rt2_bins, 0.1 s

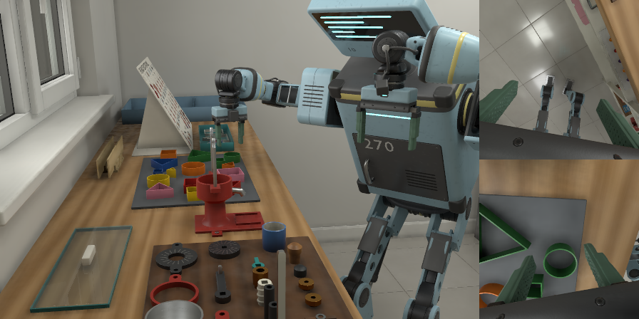R 226 -534 920, 0 -1 -100, -88 47 0, 68. L 421 99 1051, 0 0 -100, 0 -100 0, 110. Base. Camera 1476 542 1328, -74 -61 -28, -63 77 -2

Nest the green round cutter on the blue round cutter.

0 132 133 126 128 128 129 97 128 128 128 128 128 128 0 128 128 128
